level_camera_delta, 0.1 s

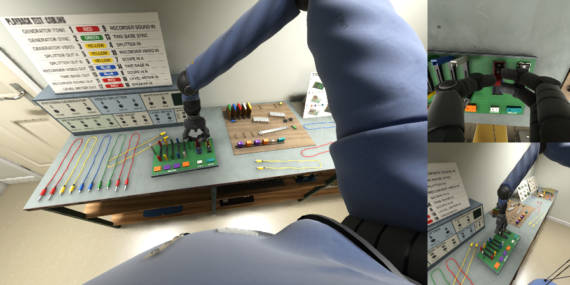R -96 643 521, 0 100 0, 98 0 18, 6, tips 0 -16 159, 15 12 160, -15 12 160. Base. Head -7 52. Camera 712, 0 79 62, 100 0 0

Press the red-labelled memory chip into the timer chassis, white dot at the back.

R501507502500499503494t500515489i500490495m500490495 B500500500
